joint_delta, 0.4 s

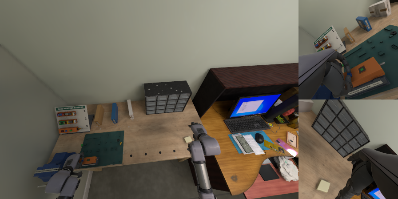R joints -6 6 121 -7 -73 0, 445 -336 1107, 8 -22 -97, 100 -2 9, 96, tips 15 -12 123, 26 105 124, 5 106 125, -16 106 122, -40 102 103. L joints -23 32 99 11 -35 26, 376 467 966, 8 5 -100, -98 -17 -9, 0, tips 15 -34 108, 22 -54 110, 5 -45 63, -12 -43 56, -28 -40 51. Torso joints 698. Base. Camera 235 -7 1804, 61 -6 -79, -9 -100 0

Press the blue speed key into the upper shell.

R500501501500499500500t500500500i500500500r500500500 L501502501502496500502t500501500i500499500m500500501r500501501l500500500 B500500500
